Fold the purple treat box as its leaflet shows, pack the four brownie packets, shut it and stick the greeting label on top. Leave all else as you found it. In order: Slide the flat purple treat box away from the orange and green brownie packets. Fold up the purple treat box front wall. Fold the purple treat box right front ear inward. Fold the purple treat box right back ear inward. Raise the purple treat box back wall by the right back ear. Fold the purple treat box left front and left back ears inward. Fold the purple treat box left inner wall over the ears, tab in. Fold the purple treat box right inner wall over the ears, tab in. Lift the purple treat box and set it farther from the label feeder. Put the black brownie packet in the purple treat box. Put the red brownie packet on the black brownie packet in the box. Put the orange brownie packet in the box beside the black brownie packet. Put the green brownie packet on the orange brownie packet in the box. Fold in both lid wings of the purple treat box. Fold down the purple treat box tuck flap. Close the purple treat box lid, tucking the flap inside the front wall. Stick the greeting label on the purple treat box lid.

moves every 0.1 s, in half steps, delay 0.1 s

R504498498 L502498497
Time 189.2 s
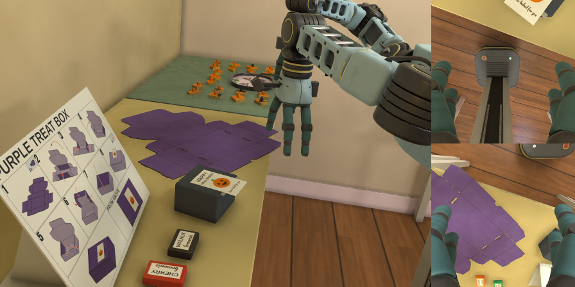C524 R558580535500600500515500401112t519434631i519566631m481566631r481434631e619540579 L545589455500600500484500599112t519566631i519434631m481434631r481566631e574545384

R504492498 L504494498
R504480498e497484500 L504480498e499482502
R501464498e497466500 L503464500e499466502
R501456498e497454500 L503454500e499454502
R502462497e498458499 L503462500e499460502
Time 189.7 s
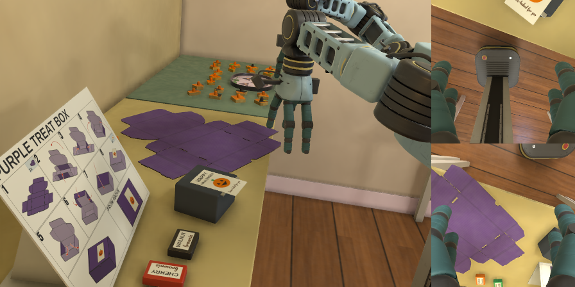C524 R558578535500600500515500401112t519434631i519566631m481566631r481434631e619538579 L545586455500600500484500599112t519566631i519434631m481434631r481566631e574543384

R504476498 L502476497
hold
hold
hold
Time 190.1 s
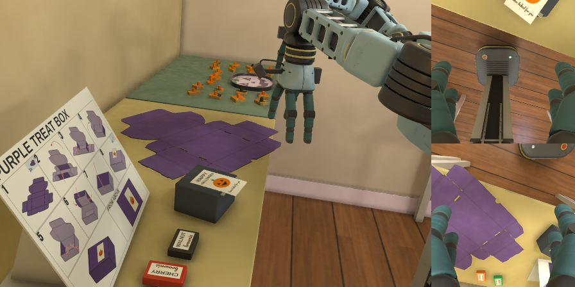C524 R558573535500600500516500401112t519434631i519566631m481566631r481434631e619533579 L545582455500600500484500599112t519566631i519434631m481434631r481566631e574537384

hold
hold
B501497498
B504490494
B507480488
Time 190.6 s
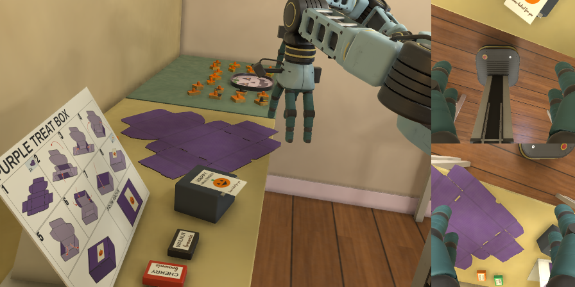C524 R558573536500600500515500401112t519434631i519566631m481566631r481434631e619533580 L545581455500600500485500599112t519566631i519434631m481434631r481566631e573537385

B511471482
B514462477
R499502507 B517454472
B519448469
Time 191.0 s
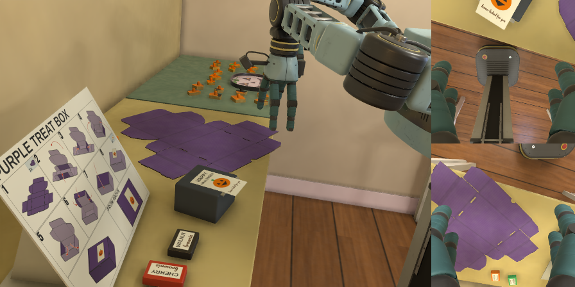C524 R556573552500600500510500400112t519434631i519566631m481566631r481434631e619533591 L538582472500600500490500600112t519566631i519434631m481434631r481566631e564537398

B520443466
B521440464
B521438462
B521438462
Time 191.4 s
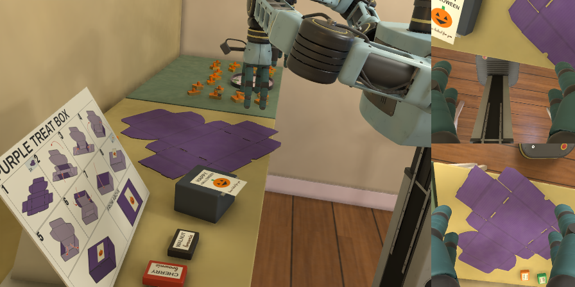C524 R554573583500600500500500400112t519434631i519566631m481566631r481434631e621533614 L529582506500600500500500600112t519566631i519434631m481434631r481566631e548537428

B521439463
B520443465
B519447467
B517453471
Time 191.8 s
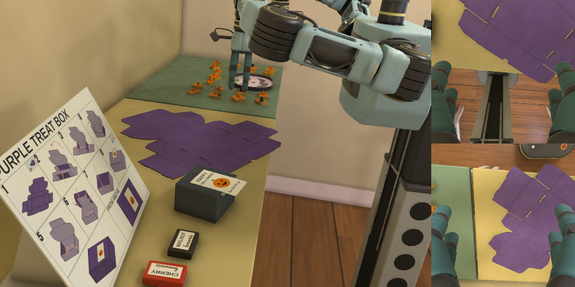C524 R556573616500600500490500401112t519434631i519566631m481566631r481434631e626533640 L523582541500600500510500599112t519566631i519434631m481434631r481566631e534537462

B515460476
B511469481
B508478486
B505487492
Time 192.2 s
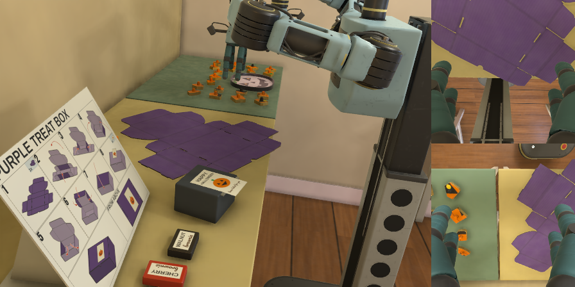C524 R559573636500600499483499401112t519434631i519566631m481566631r481434631e630533657 L521582564500600500517500599112t519566631i519434631m481434631r481566631e526537485

hold
hold
hold
hold
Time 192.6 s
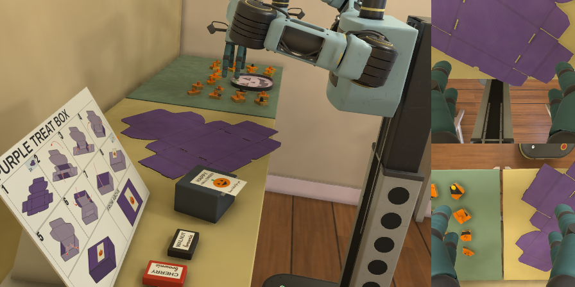C524 R560573638500600500482500402112t519434631i519566631m481566631r481434631e631533660 L520581566500600500518500598112t519566631i519434631m481434631r481566631e524537490

hold
hold
R500504497499498502500
R493512489495492503500e492518507
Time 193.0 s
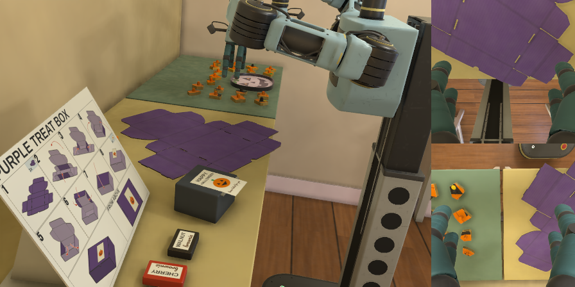C524 R560573639500600500482500402112t519434631i519566631m481566631r481434631e631533660 L521582567500600500518500598112t519566631i519434631m481434631r481566631e524537491

R480528480489482507500e484536513
R465548470483470509500e472550519
R449566455479456514500e461564523
R435576434475444519500e443572524
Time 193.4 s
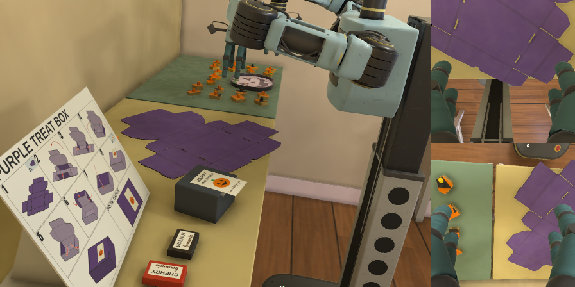C524 R556578636497600493493493401112t519434631i519566631m481566631r481434631e630537661 L521581566500600500518500598112t519566631i519434631m481434631r481566631e524537491

R428580410477432523500e426572523
R427578389481422524500e412568515
R431574377487416526500e403552507 Le500498503
R443566376493416525500e401538503
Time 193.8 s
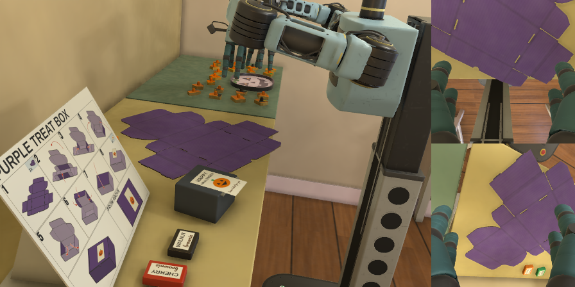C524 R544591622492597479530482406112t519434631i519566631m481566631r481434631e619548665 L520581567500600500518500598112t519566631i519434631m481434631r481566631e524537491

R455558386499422524500e407518498
R469548404504432521500e418502494
R480536425505446517500e435496492
R490522451506462512500e457492494
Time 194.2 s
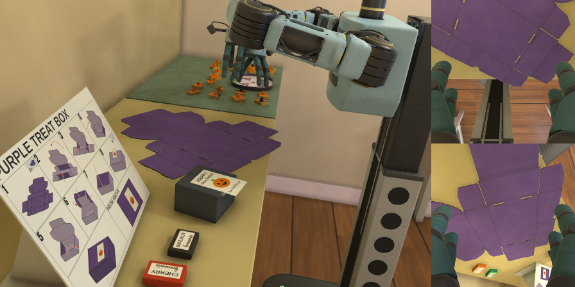C524 R536601605491596474568487428112t519434631i519566631m481566631r481434631e604553665 L520582566500600500518500598112t519566631i519434631m481434631r481566631e524537491

R497512472
hold
hold
hold
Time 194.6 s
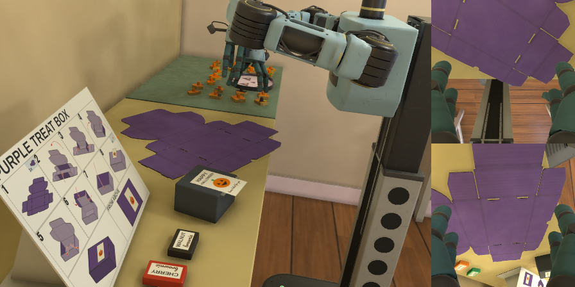C524 R535603600490596475577491436112t519434631i519566631m481566631r481434631e599552664 L521582567500600500518500598112t519566631i519434631m481434631r481566631e524537491

R501498498
hold
hold
R502496497
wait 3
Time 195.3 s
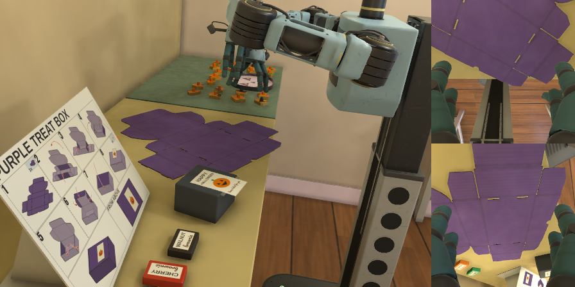C524 R535603600490596475577491436112t519434631i519566631m481566631r481434631e599552664 L521582567500600500518500598112t519566631i519434631m481434631r481566631e524537491

R502512501 L465518467501474493500
R502526507 L427538437501450486500
R502540507 L395556410500428480500
R499544504 L383564400502420478500
R500546503 L383564400502418478500
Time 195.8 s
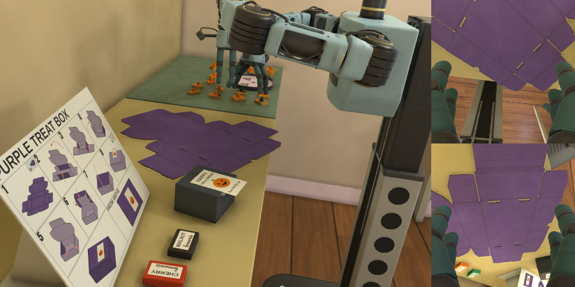C524 R536606601490596475577491436112t519434631i519566631m481566631r481434631e600553664 L512586560506600501497499600112t519566631i519434631m481434631r481566631e523541484

R503546502 L384564401500416480500
R503546502500500500500 L386564400499418479500
R504546501 L387568401499418479500
R502546501 L395584410499428482500
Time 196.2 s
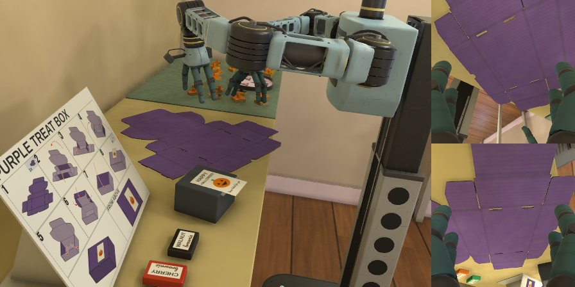C524 R535613602490596475577491436112t519434631i519566631m481566631r481434631e600555664 L493596545517598507453502588112t519566631i519434631m481434631r481566631e523548475

R502546501 L411604425500438484500
R502546501 L438628449499460492500
R502544501 L464638472500478497500
R503532500 L486608489
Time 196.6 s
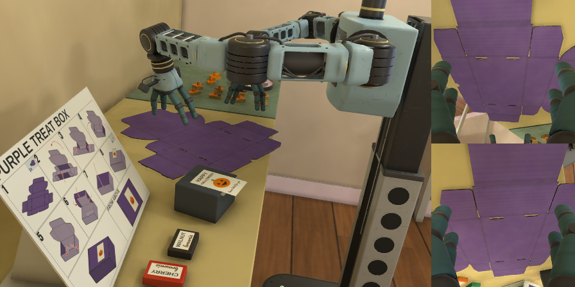C524 R535621602490596475577491436112t519434631i519566631m481566631r481434631e600557664 L478611532524596514426509566112t519566631i519434631m481434631r481566631e523555474

hold
hold
hold
hold
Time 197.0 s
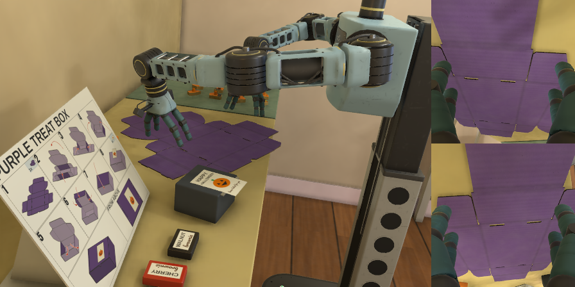C524 R535625602490596474577491436112t519434631i519566631m481566631r481434631e599558664 L476625531523596515423509564112t519566631i519434631m481434631r481566631e523561476

hold
L503500500
hold
L504500498
L505498497
hold
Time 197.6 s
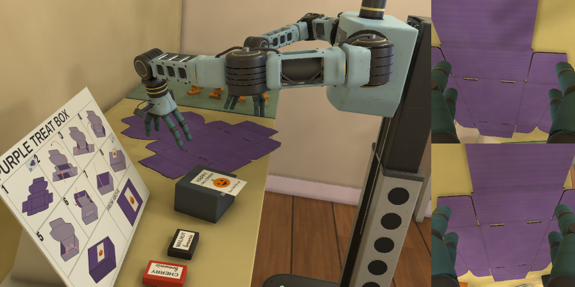C524 R535625602490596475577491436112t519434631i519566631m481566631r481434631e599558664 L476625531523596515423509564112t519566631i519434631m481434631r481566631e523561476

hold
hold
R501526498 L502526497
R501552496 L504552495
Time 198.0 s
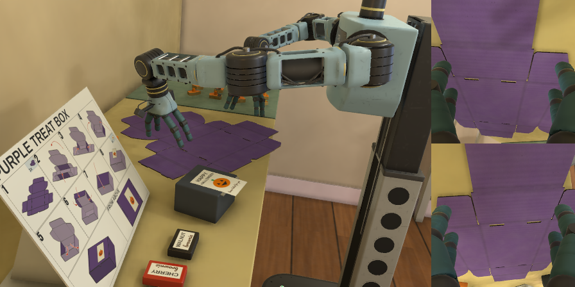C524 R535625602490596475577491436112t519434631i519566631m481566631r481434631e599558664 L476625531523596515423509564112t519566631i519434631m481434631r481566631e523561475

R502568494 L505568494
R503564492 L505564494
R506550489 L509550495
R510534485 L515536494
